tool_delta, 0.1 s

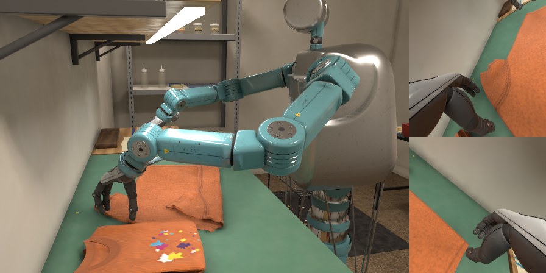R -212 355 1193, -1 100 0, -100 -1 -3, 34, tips 15 23 124, 21 72 125, 4 72 125. L -213 376 753, -2 100 1, 89 2 -46, 70, tips 15 -5 124, 21 -89 125, 4 -90 125. Base. Camera 414, 0 24 97, 100 0 0

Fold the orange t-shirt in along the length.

R498501502499500501501t500499500i500500500m500500500 L500500494500500500501t500500500i500500500m500500500 B500500500
